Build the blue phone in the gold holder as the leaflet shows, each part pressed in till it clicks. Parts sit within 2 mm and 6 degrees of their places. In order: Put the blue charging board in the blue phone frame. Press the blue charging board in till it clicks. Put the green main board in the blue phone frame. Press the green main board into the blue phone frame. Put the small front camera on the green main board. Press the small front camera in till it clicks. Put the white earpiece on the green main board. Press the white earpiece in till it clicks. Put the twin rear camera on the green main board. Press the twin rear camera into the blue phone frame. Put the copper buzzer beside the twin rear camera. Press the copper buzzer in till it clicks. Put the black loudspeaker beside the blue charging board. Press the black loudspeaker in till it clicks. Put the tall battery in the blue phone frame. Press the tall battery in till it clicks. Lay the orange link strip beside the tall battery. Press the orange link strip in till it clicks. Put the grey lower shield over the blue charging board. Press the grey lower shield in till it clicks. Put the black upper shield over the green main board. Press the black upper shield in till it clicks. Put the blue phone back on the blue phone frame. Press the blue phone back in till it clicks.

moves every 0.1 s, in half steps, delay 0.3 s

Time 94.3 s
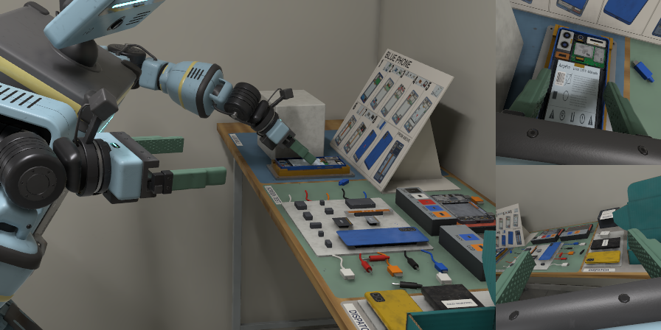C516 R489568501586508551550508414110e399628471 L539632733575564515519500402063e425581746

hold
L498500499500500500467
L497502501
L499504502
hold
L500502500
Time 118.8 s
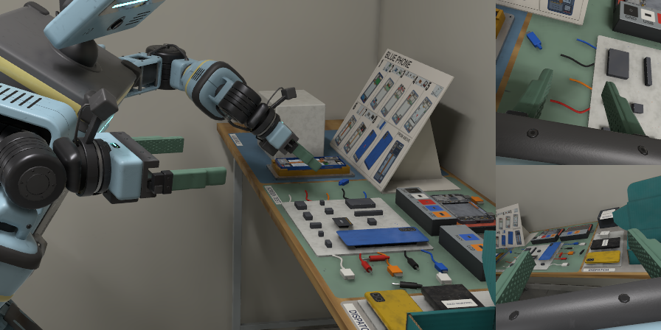C516 R489568501586508550550508414110e399628471 L539622682575564514519500402059e451579739

L528502403e582498427
L528504403e576506421
L528506406500500500500e567506420
L523524417e555510428
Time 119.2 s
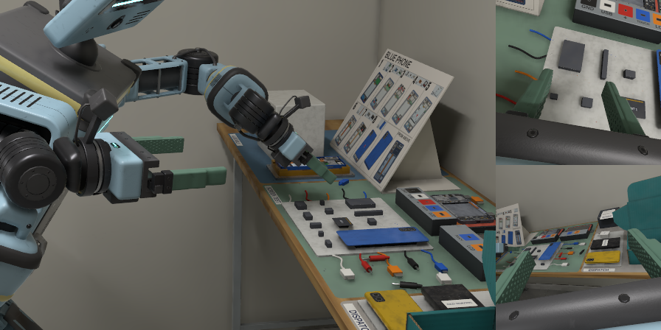C516 R489568501586508551550508414110e399628471 L544623660575565514519500402059e471579726

L517536437
L510540463
L503534488
L501522498
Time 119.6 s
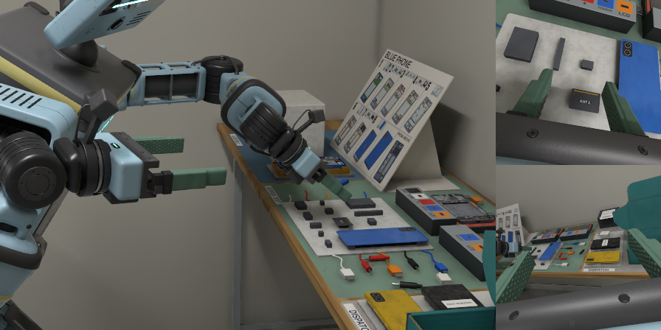C516 R489568501586508551550508414110e399628471 L550626641574565514519500402059e485581708

hold
hold
hold
L499508502
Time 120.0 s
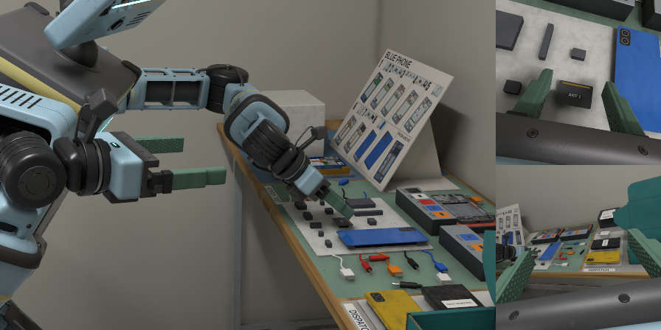C516 R489568501586508551550508414110e399628471 L551632638575565514519500402059e488585704

L500516500
L500520500
L500516500
L500512500
L500508500
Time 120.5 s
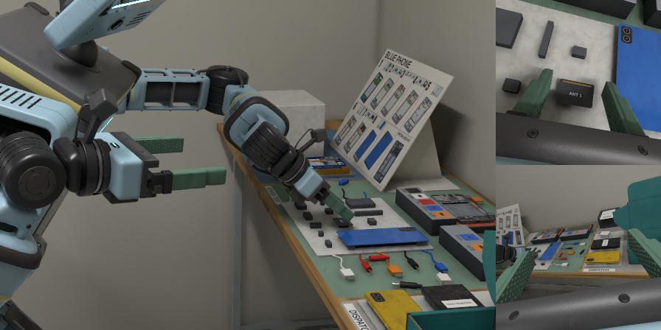C516 R489568501586508551550508414110e399628471 L551634638575565514519500402059e488586703

hold
hold
L500500500500500500495
hold
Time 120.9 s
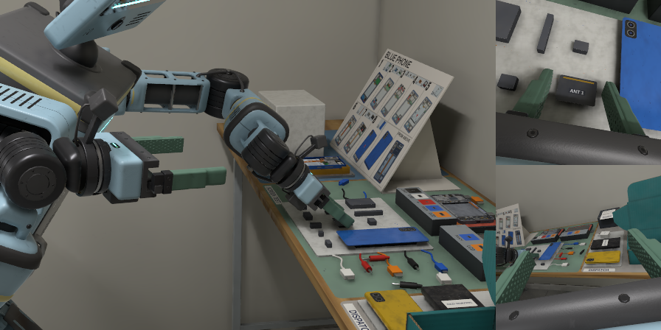C516 R489568501586508551550508414110e399628471 L551637638575565514519500402059e488588703

L500500500500500500495
hold
L500500500500500500495
hold
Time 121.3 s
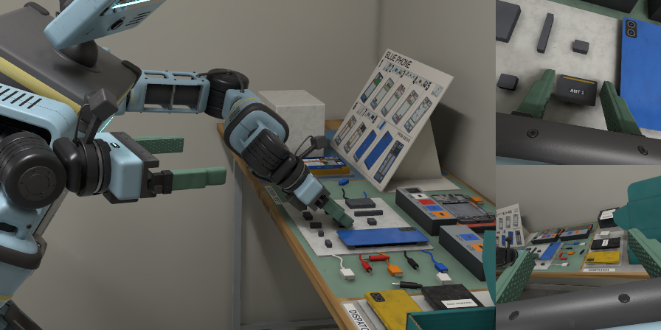C516 R489568501586508551550508414110e399628471 L551637638575565514519500402054e488588703

L500500500500500500495
hold
L500500500500500500495
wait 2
L500476500
L500450507
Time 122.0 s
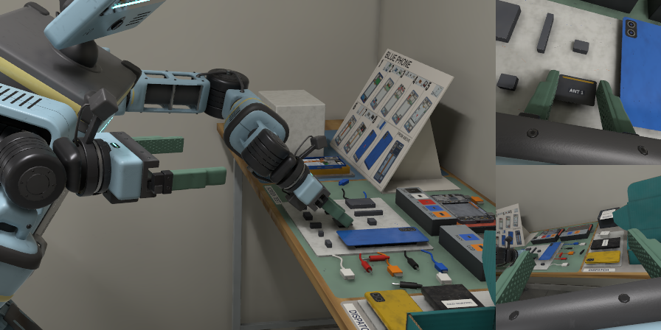C516 R489568501586508551550508414110e399628471 L551637638575565514519500402045e488588703

L500438533e485462526
L501442560e470462550
L503460583e454474566
L501482597e444490571
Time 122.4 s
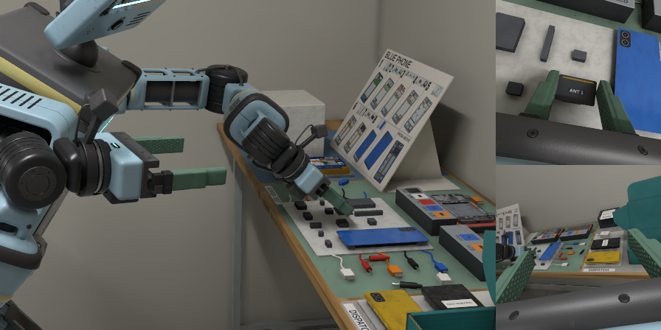C516 R489568501586507551550508414110e399628471 L551630639575565514519500402045e488585704

L502492602e438494569
L502498602e438498562
L502500602e433502559
L500500601e433500551
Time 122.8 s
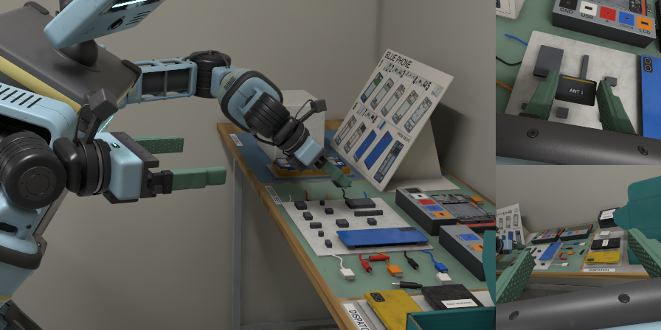C516 R489568501586508551550508414110e399628471 L551622658575565514519500402045e478580718

L501500604e435494544
L501504604
L500500601
L500498601
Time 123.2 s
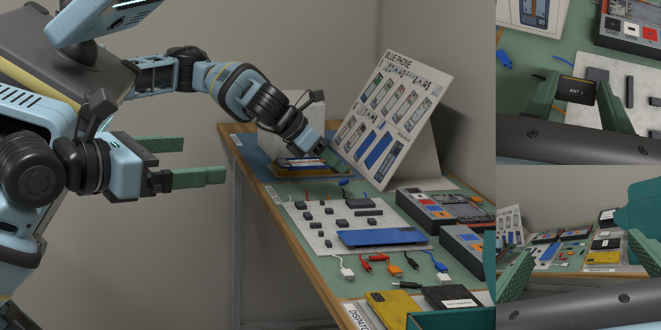C516 R489568501586507551550508414110e399628471 L552622681575565514519500402045e464579731

L502500602
L502500602
L500502601
L500506598
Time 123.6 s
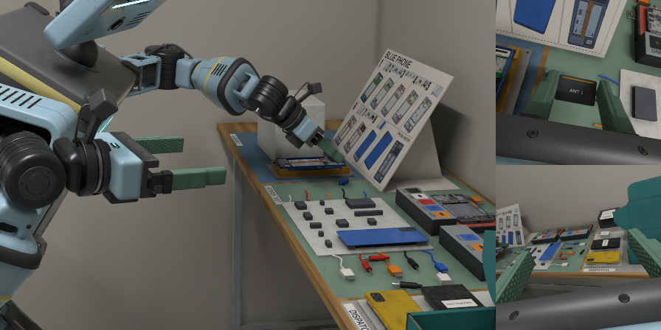C516 R489568501586507551550508414110e399628471 L553622703575565514519500402045e450580739

L501518589
L502530573
L500536543e496498502
L499534516
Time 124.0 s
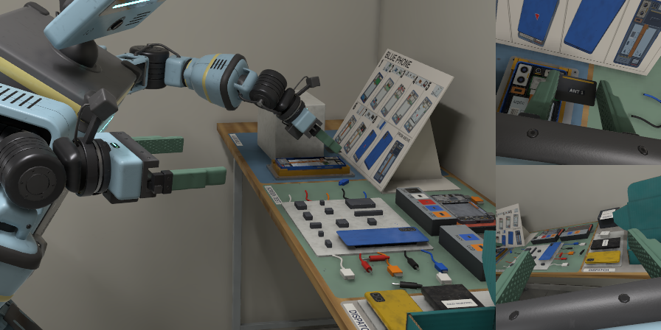C516 R489568501586507551550508414110e399628471 L553623725575565514519500402045e440580743

L501520503
hold
hold
hold
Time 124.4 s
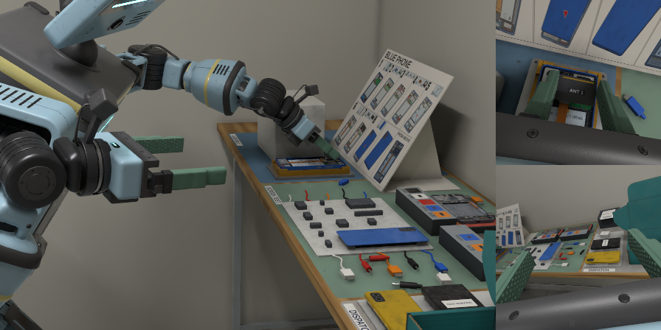C516 R489568501586508551550508414110e399628471 L554631733575565514519500402045e438580743

L498502499
L499506497499500502500
L500508500
L500506500
L500504500
L500502500502500501510
